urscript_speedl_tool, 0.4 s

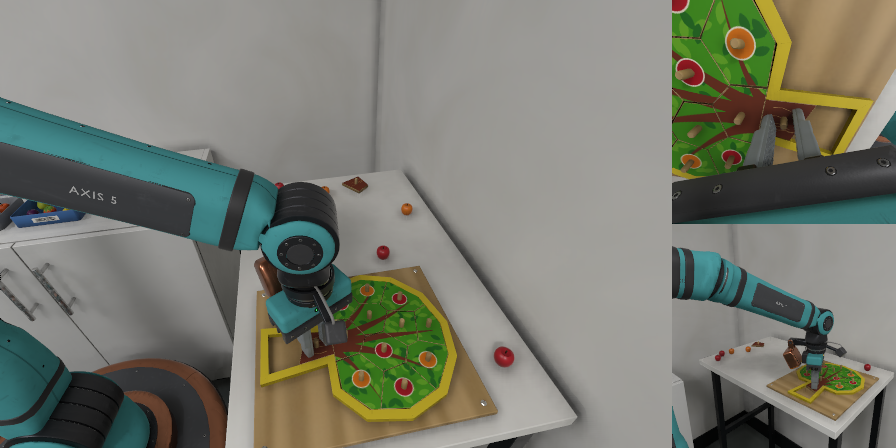R -48 454 298, 0 100 0, -79 0 -61, 22. Base. Camera 483, -2 60 80, 100 4 0

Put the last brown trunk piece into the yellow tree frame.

speedl(in_tool([0.000, 0.000, -0.012, 0.00, 0.00, 0.00]), a=5)
rq_move(205)
set_base([0.000, 0.000, 0.000])
